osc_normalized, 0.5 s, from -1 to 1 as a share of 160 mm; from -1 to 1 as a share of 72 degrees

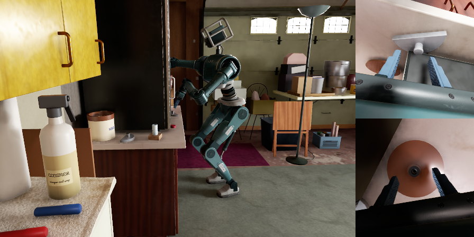R 564 -194 80, 29 17 -94, 49 -87 0, 68. L 383 -27 74, 44 -12 -89, 26 96 0, 56. Base. Camera 906 1870 462, -27 -93 -24, -96 28 -1

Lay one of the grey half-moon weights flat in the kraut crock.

[0.039, 0.032, -0.242, 0.000, 0.000, 0.000, 0.03, 0.105, 0.009, -0.208, 0.000, 0.000, 0.000, 0.24, 0.000, 0.000, 0.000]
